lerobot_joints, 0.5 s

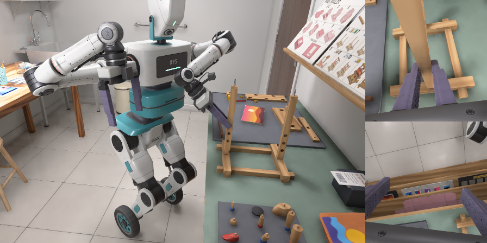R joints 147 88 -109 121 -70 114 -157, 313 -394 1024, 14 3 -99, -26 97 0, 128. L joints 113 -15 -109 84 -99 98 130, 489 -34 925, 58 41 -70, 59 -81 0, 20. Torso joints 271. Base. Camera 961 -850 1379, -59 68 -44, 74 67 3
{"right_j1.pos": 147.0, "right_j2.pos": 87.9, "right_j3.pos": -108.5, "right_j4.pos": 121.1, "right_j5.pos": -69.8, "right_j6.pos": 113.7, "right_j7.pos": -157.0, "right_grip.pos": 100, "left_j1.pos": 113.2, "left_j2.pos": -15.0, "left_j3.pos": -109.1, "left_j4.pos": 84.0, "left_j5.pos": -98.9, "left_j6.pos": 98.0, "left_j7.pos": 130.3, "left_grip.pos": 15, "t1.pos": 271.4, "forward.pos": 0.0, "left.pos": 0.0, "turn_left.pos": 0.0}

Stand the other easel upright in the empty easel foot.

{"right_j1.pos": 147.1, "right_j2.pos": 87.8, "right_j3.pos": -108.5, "right_j4.pos": 121.1, "right_j5.pos": -69.7, "right_j6.pos": 113.8, "right_j7.pos": -157.0, "right_grip.pos": 100, "left_j1.pos": 113.8, "left_j2.pos": -15.0, "left_j3.pos": -109.9, "left_j4.pos": 84.7, "left_j5.pos": -98.4, "left_j6.pos": 96.8, "left_j7.pos": 130.6, "left_grip.pos": 0, "t1.pos": 271.1, "forward.pos": 0.0, "left.pos": 0.0, "turn_left.pos": 0.0}
